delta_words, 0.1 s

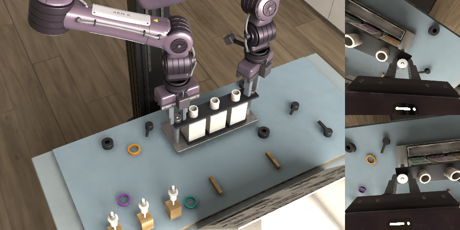R 7 949 843, 0 100 0, 90 0 43, 27. L 225 946 952, 1 100 0, 66 0 75, 26. Base. Camera 1933, 0 74 67, 100 1 0

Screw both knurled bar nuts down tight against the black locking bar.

R left 1 down 1 cw 2 open 15 L left 1 down 1 away 1 tipaway 0 open 12 B500500500
